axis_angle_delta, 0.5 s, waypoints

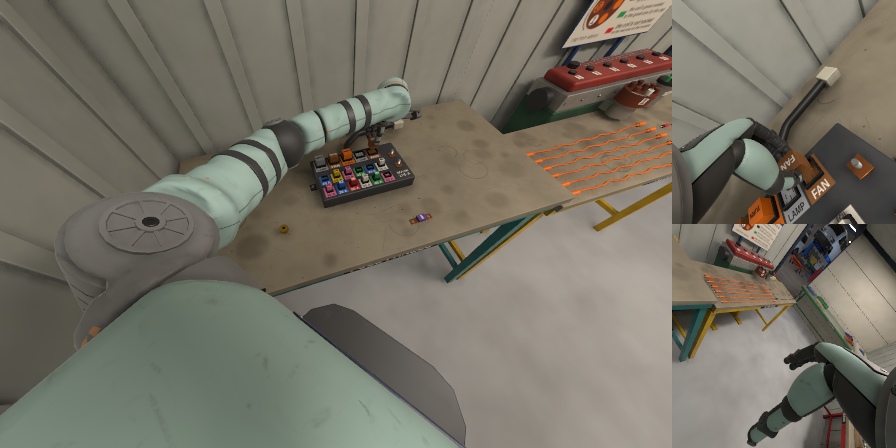R 356 -473 358, 0 0 -100, 91 -42 0, 81, tips 13 -10 103, 18 89 104, 3 90 105. L 652 312 91, 0 0 -100, -62 -79 0, 19, tips 13 -22 104, 17 -53 105, 3 -54 105. Base. Camera 79 41 555, 43 33 -84, 57 -82 -3

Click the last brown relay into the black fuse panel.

right position: 0.0 0.0 0.0
left position: 0.0 0.1 -1.9; rotation: -0.13 -0.15 -0.98 0.4; gripper: 0.4; thumb: 0.2 -2.1 -0.6; index: 0.0 1.4 -0.5; middle: 0.0 0.7 -0.3
base: 0.0 0.0 0.0
